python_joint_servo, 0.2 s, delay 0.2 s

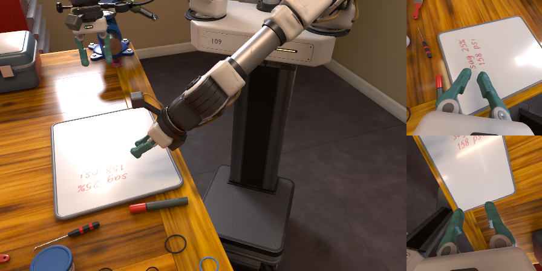R joints 30 17 3 111 12 47 -66, 432 -329 208, 15 11 -98, 53 -85 -2, 38. L joints -1 71 38 65 14 29 -87, 582 -150 97, 17 -71 -69, -98 -15 -9, 12. Torso joints 769. Camera 1058 158 556, -75 -26 -61, -33 95 0
right.servo_j([0.516, 0.305, 0.060, 1.935, 0.202, 0.824, -1.147])
right.gripper.move(0.038)
left.servo_j([-0.012, 1.246, 0.661, 1.128, 0.251, 0.505, -1.523])
left.gripper.move(0.012)
torso.move(0.769)

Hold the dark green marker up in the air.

left.servo_j([0.013, 1.173, 0.533, 1.172, 0.266, 0.502, -1.344])
left.gripper.move(0.032)
